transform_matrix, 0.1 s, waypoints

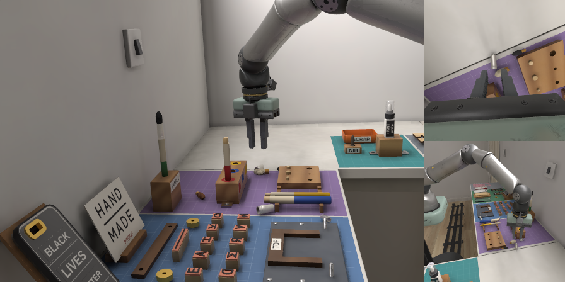R 547 -383 77, -1 -1 -100, -94 33 1, 23. Base. Camera 442 718 374, 20 -95 -25, -98 -19 -7
matrix: -0.327 -0.945 -0.009 0.547 -0.945 0.327 -0.006 -0.383 0.009 0.006 -1.000 0.077; gripper: 0.023
base: 0.000 0.000 0.000

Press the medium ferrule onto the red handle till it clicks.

matrix: -0.361 -0.933 -0.001 0.548 -0.933 0.361 0.001 -0.386 0.000 0.001 -1.000 0.058
